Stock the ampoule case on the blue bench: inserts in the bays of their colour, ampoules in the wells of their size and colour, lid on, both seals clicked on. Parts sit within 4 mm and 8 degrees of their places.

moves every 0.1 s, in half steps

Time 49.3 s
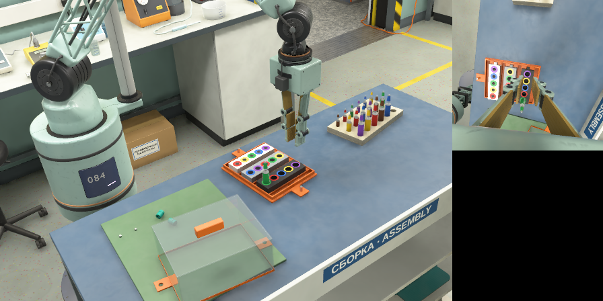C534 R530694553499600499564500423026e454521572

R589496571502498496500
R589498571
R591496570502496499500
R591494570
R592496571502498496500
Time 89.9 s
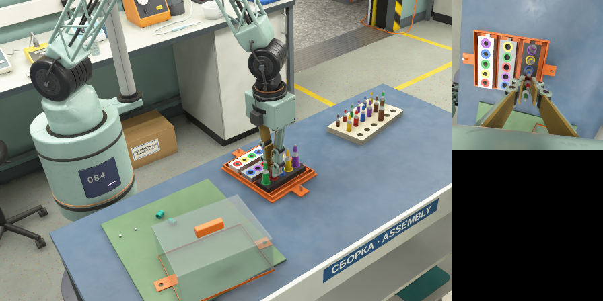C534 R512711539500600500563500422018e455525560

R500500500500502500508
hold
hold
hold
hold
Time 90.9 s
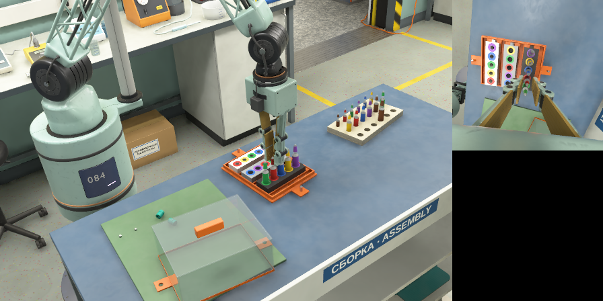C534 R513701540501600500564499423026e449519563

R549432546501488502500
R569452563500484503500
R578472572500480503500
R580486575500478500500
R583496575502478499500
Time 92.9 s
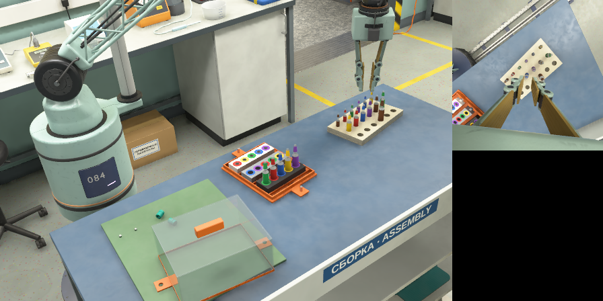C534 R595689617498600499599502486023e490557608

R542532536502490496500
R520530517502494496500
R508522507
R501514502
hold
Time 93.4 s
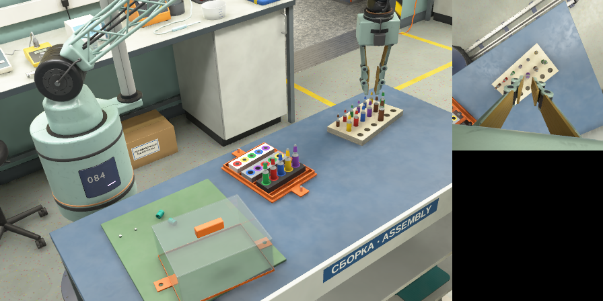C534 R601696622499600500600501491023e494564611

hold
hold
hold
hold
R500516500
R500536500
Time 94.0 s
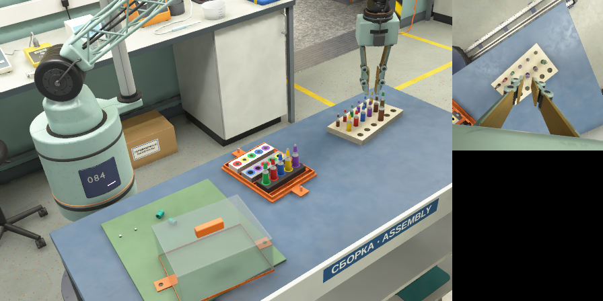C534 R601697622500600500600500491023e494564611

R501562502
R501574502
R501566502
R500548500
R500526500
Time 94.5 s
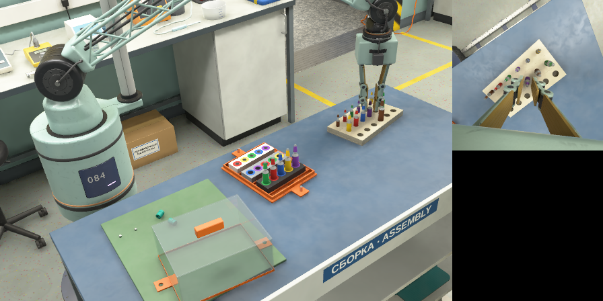C534 R601713622499600500600501491023e499572611

R500514500
hold
hold
hold
R500500500500500500489
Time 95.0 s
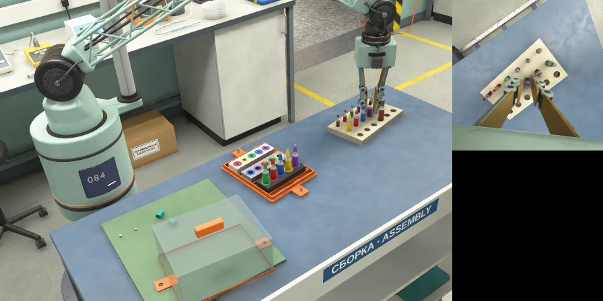C534 R601715622500600500600500491023e499573611

hold
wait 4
R500500500500500500496
hold
hold
R500482500
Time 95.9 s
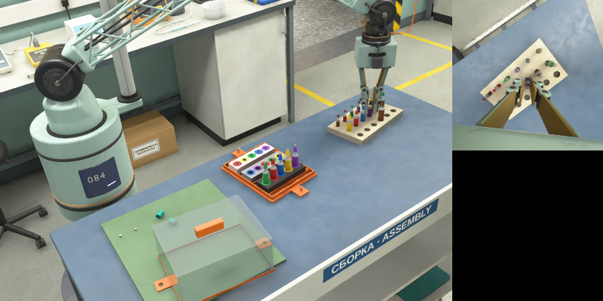C534 R601715622500600500600500491015e499573611

R500458500
R493426498500502500500
R486408491500504500500
R469402478501508502500
R452410466500510503500
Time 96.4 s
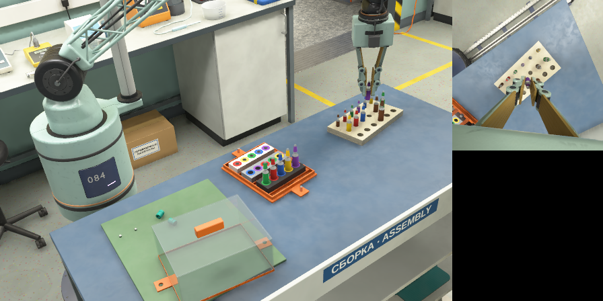C534 R598696620501600500599499488015e491559609

R434430454500514503500
R420450445500518503500
R413470440501520504500
R409482438499522506500
R408494436499522506500
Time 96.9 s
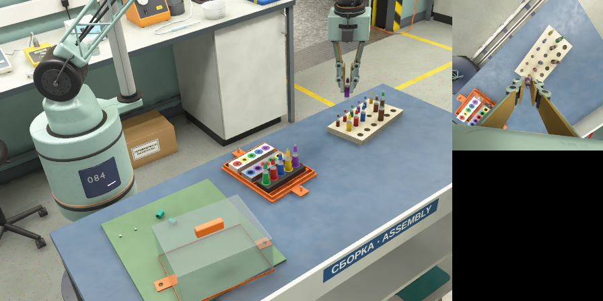C534 R575683604502600501595498470015e474537601

R405498436499520506500
R407500434498520504500
R407500434498522504500
R407500434499522506500
R408500436499520506500
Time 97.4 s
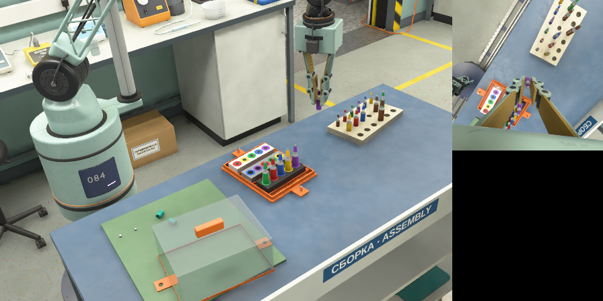C534 R550683586502600501587499451015e459523592

R408502436499520506500
R406502437498522504500
R407502434498522504500
R407500434498520504500
R410506435498520504500
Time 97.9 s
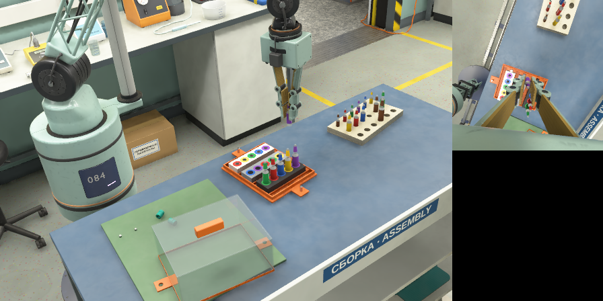C534 R525683569502600501576499436015e445513583

R408514436499520506500
R412528438498520504500
R417542442498520504500
R433564453498516504500
R451580464498512504500
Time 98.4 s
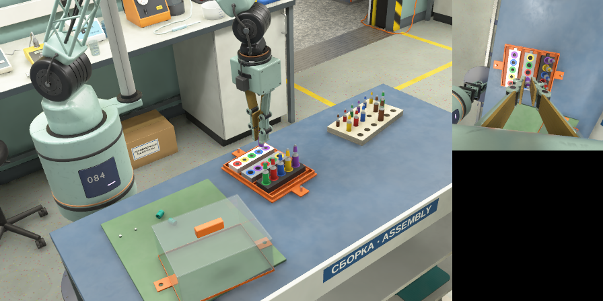C534 R503695555501600501565500424015e439511573

R473578480
R490558493497502502500
R497536500
R500520500
hold
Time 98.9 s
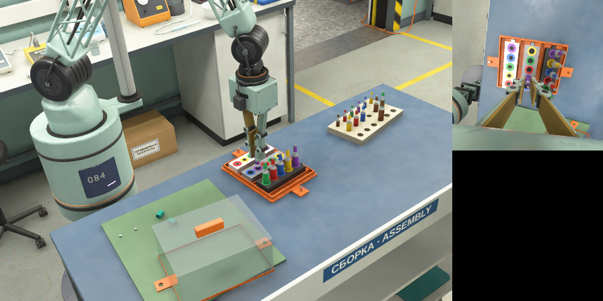C534 R501706553500600500563500422015e448517569

hold
hold
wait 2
R502502499
R502508499
R502510499
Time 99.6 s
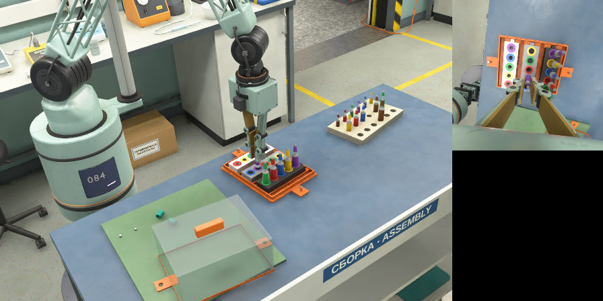C534 R501707553500600500563500422015e449518568

R500510500
R500510500
R500512500
R500512500
R500512500
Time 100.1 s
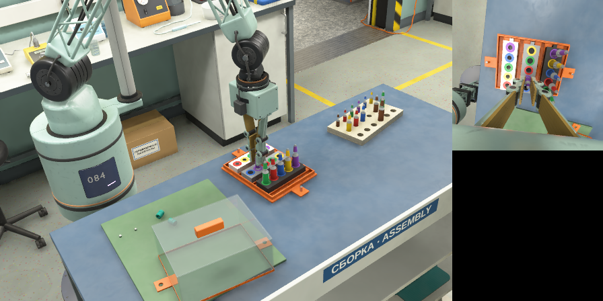C534 R501710553500600500563500422015e451520568

R500512500
R500512500
R500510500
R500510500
R500508500
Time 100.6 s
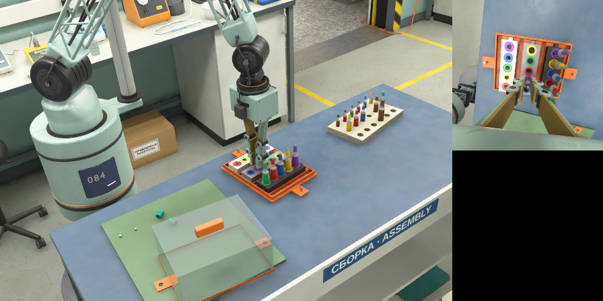C534 R501713553500600500563500422015e453522567

hold
hold
R500500500500500500510
R500500500500500500508
hold
hold
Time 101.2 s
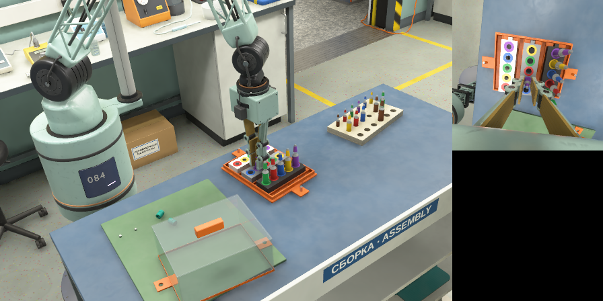C534 R501713553500600500563500422025e453522567

hold
hold
R500496500
R500482500
R501464502
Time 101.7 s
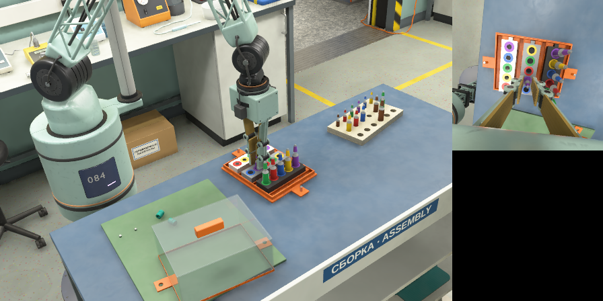C534 R501712553500600500563500422023e452521567

R509444506
R521436515
R547442533
R570456551
R584472560500498500500
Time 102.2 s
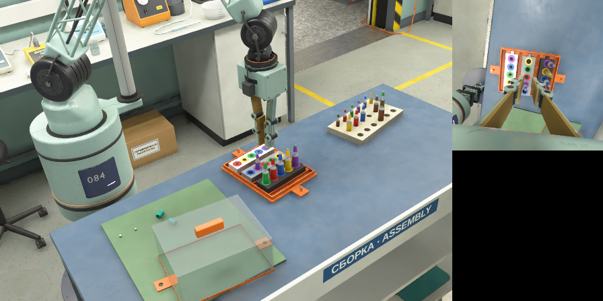C534 R510697559500600500563500422023e446515575

R586480563
R587488565502498499500
R589494564502498499500
R589496564502498499500
R589496564503496498500
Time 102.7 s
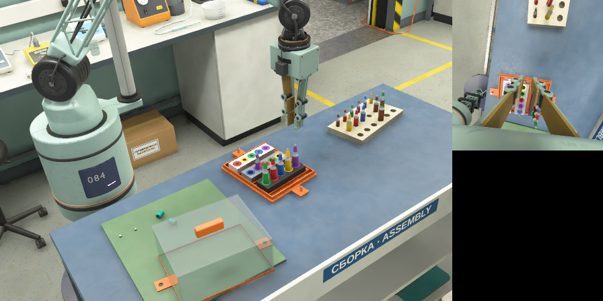C534 R534693576499600499564500423023e456521586

R589498564
R588498562502498496500
R589496564
R587496565502498496500
R586496563
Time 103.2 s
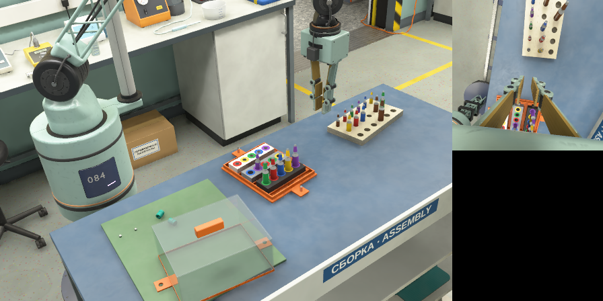C534 R557692593498600499566500425023e468531595

R589498564502498496500
R589498564
R589498564502498496500
R588496562
R588496562502498496500
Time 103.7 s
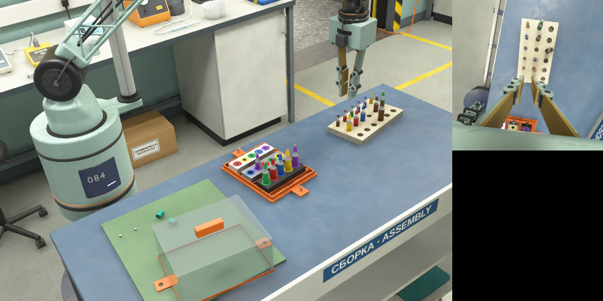C534 R581690610498600499567501426023e481545604

R588498562
R589500564502498496500
R589502564
R589504564501498494500
R584510560501498494500
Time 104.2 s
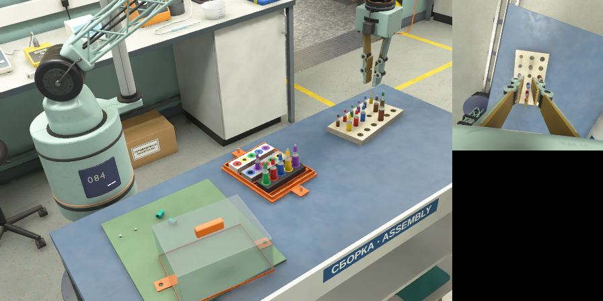C534 R602689626498600500568501427023e495566614

R575516551
R553528535502498496500
R529532519
R512524506
R503514500
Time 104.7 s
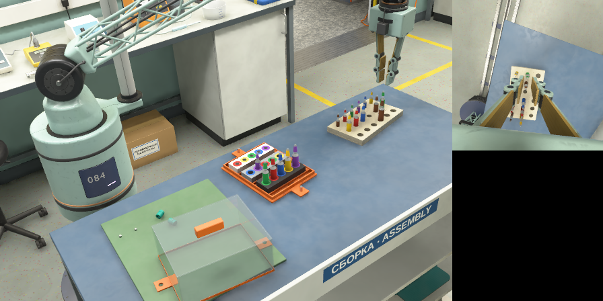C534 R616694636499600500569501428023e503583619

R500508500
hold
hold
hold
hold
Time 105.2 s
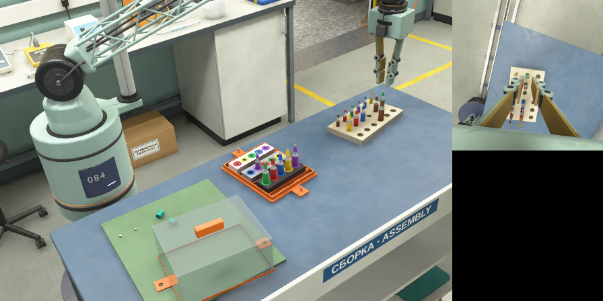C534 R616696636500600500569500428023e503582619

hold
R500516500
R499536498
R499562498
R497572500
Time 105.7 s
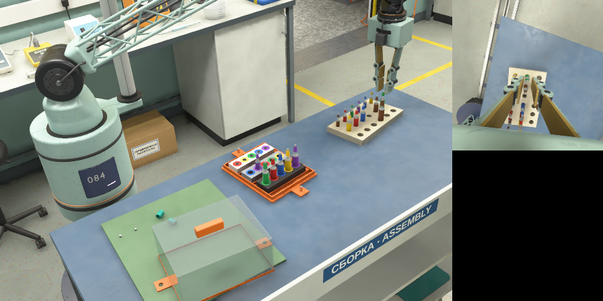C534 R616703636500600500569500428023e504585619

R498566501
R500546500
R500528500
R500516500
hold
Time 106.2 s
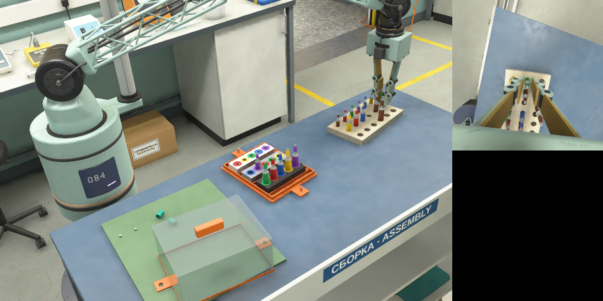C534 R616715636500600500569500428023e506590619

R500500500
hold
R500500500500500500489
hold
hold
hold
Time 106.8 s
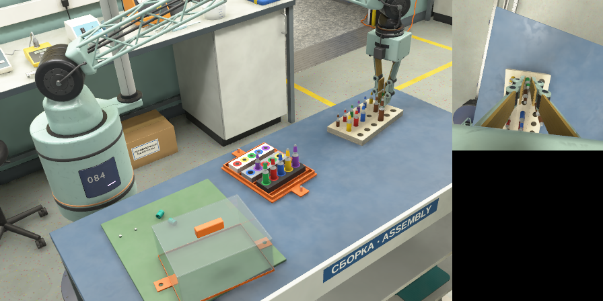C534 R616715636500600500569500428015e506590619

hold
hold
R500500500500500500496
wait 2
R500482500
R500460500
R495430496
R488416491
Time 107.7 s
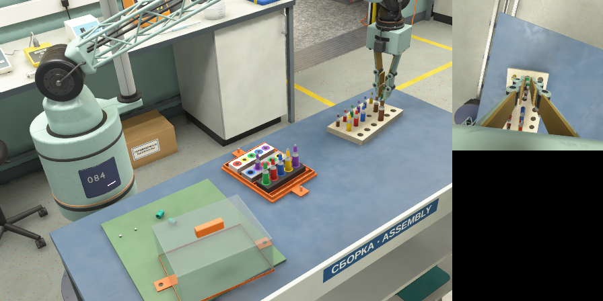C534 R615707636501600500569500428015e504585619

R473406480
R457410469500502503500
R439428458
R426446450
R418464443
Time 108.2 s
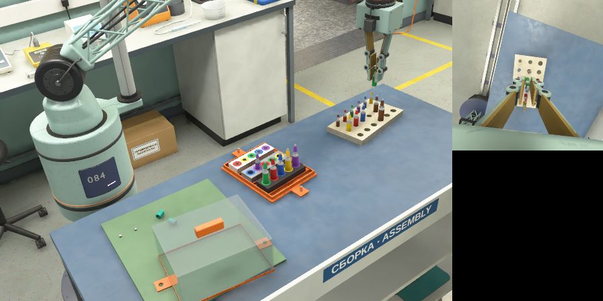C534 R603686626502600500568499427015e491560613

R415478439498502504500
R412490438
R409496438499502506500
R411500437
R411502436499502506500
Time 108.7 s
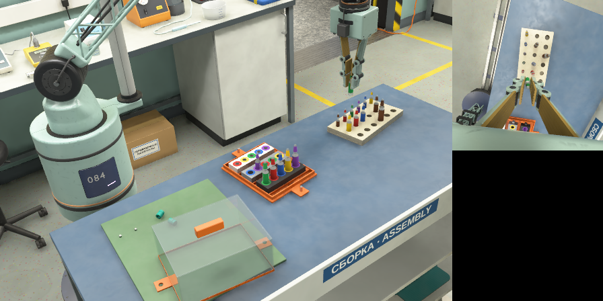C534 R579683610502600501567499426015e476539603

R412500438498504504500
R411498436
R412500438
R412502438499502506500
R412500438
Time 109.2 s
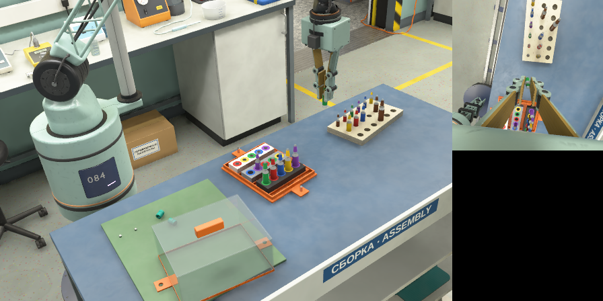C534 R555683593502600501566499425015e461525594

R413500435498502504500
R413500435498502504500
R412502438
R412508438498502504500
R415516439
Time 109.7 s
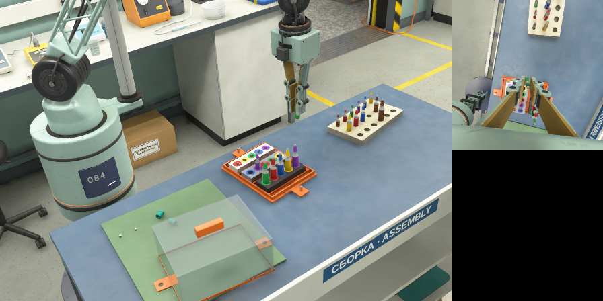C534 R531684576502600501564499423015e448515585

R419530441498502504500
R424544444
R441566457498502504500
R457578469
R478572484
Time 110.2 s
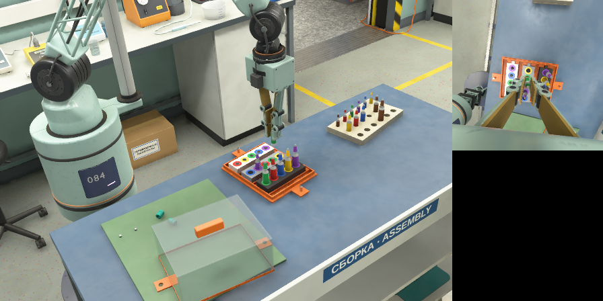C534 R513698563500600501563500422015e448516576

R492554493
R500532500
R500516500
R498506501
R500502500
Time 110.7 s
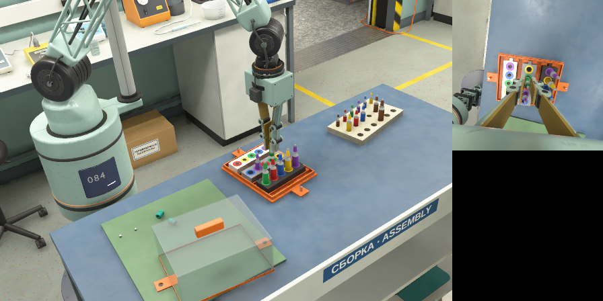C534 R512706562500600500563500423015e453520575

hold
hold
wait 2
R500504500
R502508499
R502512499
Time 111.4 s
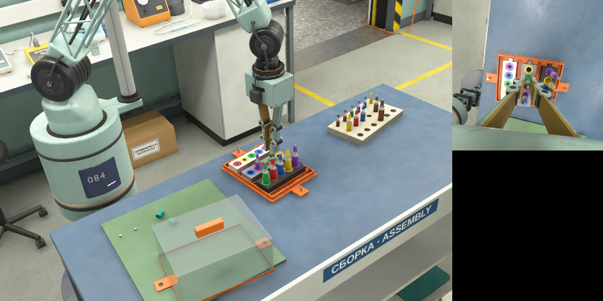C534 R513707562500600500563500422015e454521575

R500512500
R500510500
R500510500
R500512500
R500512500
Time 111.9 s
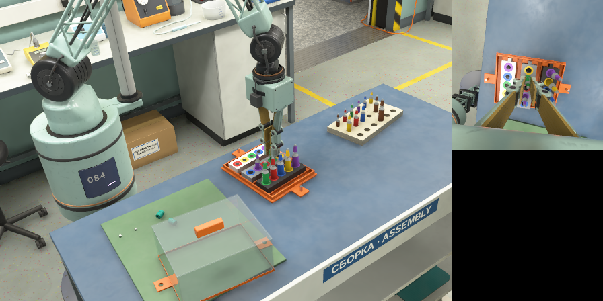C534 R513711562500600500563500422015e456523574

R500510500
R500510500
R500512500
R500510500
R500506500
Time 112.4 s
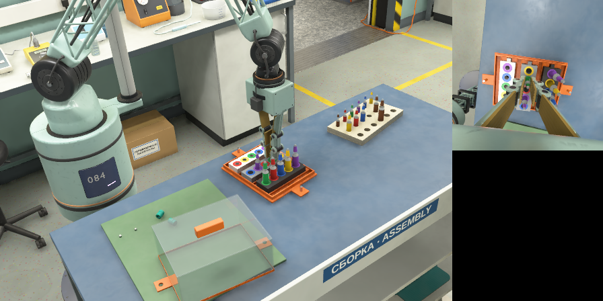C534 R513713562500600500563500422015e458524574

hold
hold
hold
R500500500500500500510
R500500500500500500508
hold
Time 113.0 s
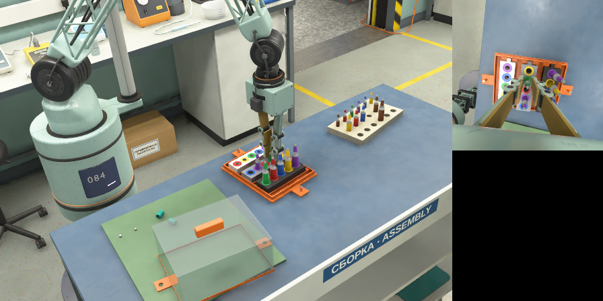C534 R513713562500600500563500422023e459525574

hold
hold
hold
R500488500
R500470500
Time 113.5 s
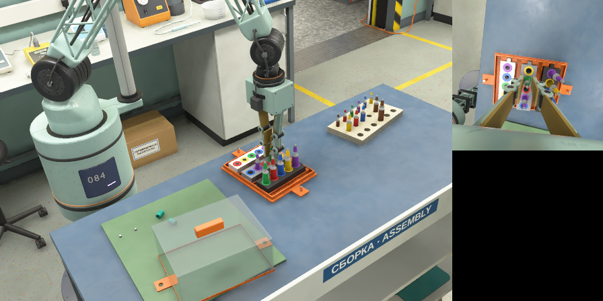C534 R513713562500600500563500422023e458524574

R506448505
R518434511
R541434525500498500500
R570446541
R590464551501498502500
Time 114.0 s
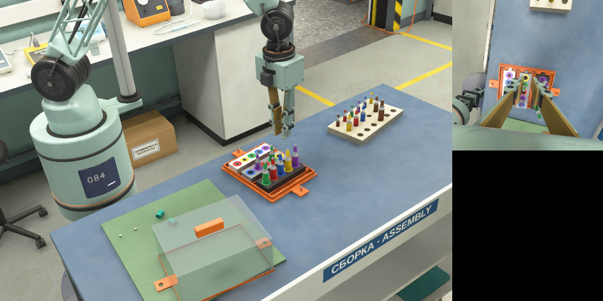C534 R521697567501600500564499423023e451518580

R596476556501496502500
R599482556
R600488558502496499500
R602492557500496497500
R600492555500496497500
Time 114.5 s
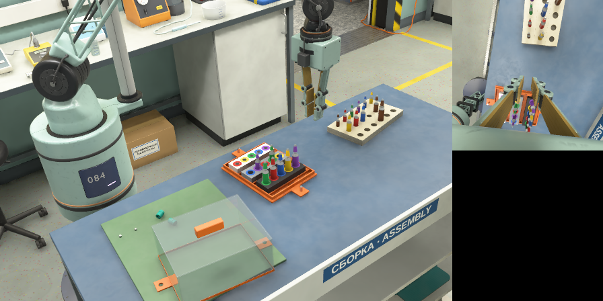C534 R550691584498600499566500425023e463526589

R600492558502496496500
R600496558502496496500
R596502556
R594506553502496496500
R576516543
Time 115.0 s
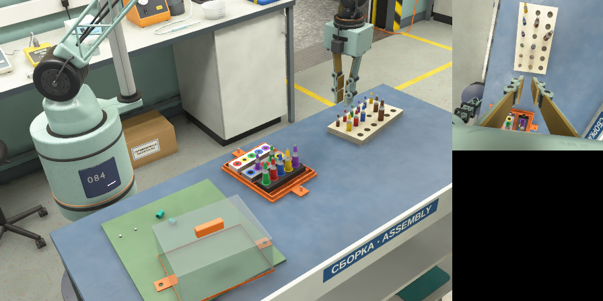C534 R575690598498600499569501427023e477540597

R549526529
R525528514
R510522503
R502514499
hold
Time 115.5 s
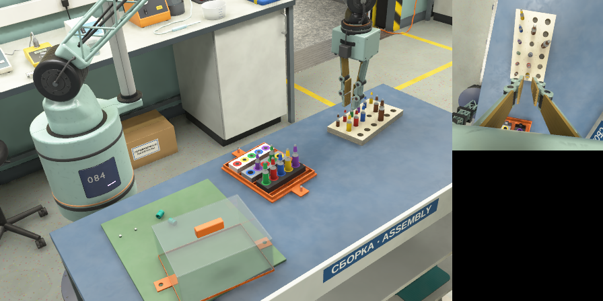C534 R580696601499600500569501428023e482546599

hold
hold
hold
hold
R500518500
R500536500
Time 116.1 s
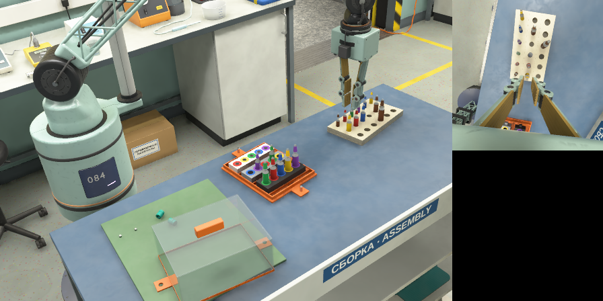C534 R580696601500600500569500428023e482546599

R500562500
R498572501
R498568501
R498550501
R500528500
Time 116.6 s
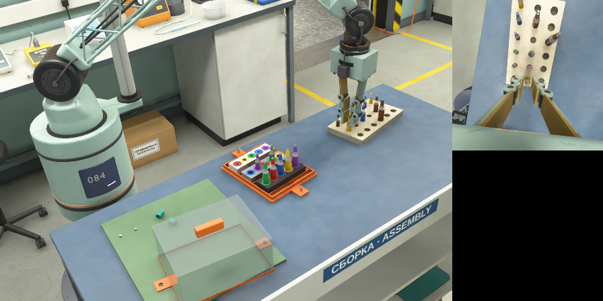C534 R580713601499600500569501428023e488554599

R502514499
R500504500
hold
hold
R500498500499500498489
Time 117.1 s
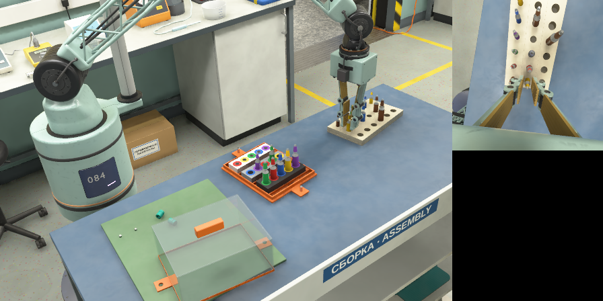C534 R580715601500600500569500428023e489555599

R500500500
R500500500500500500500
hold
hold
R500500500500500500496
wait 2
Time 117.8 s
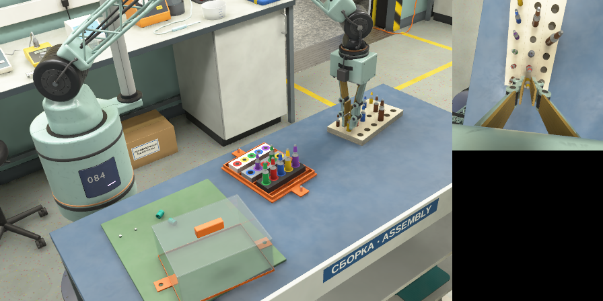C534 R580715601500600500569500428015e489555599

R500484500
R496466498
R484452492
R467450482
R442458468501502502500
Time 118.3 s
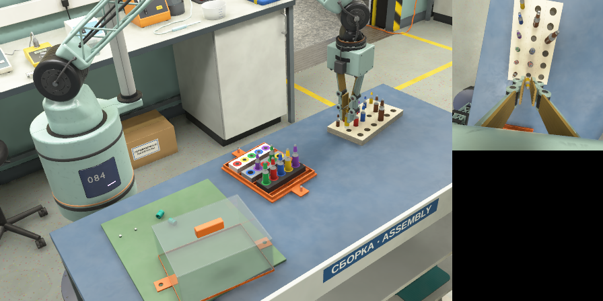C534 R577708600501600500569499428015e483548598

R422466458500504503500
R412480451500504503500
R409486448
R409490448501504504500
R408492449499504506500
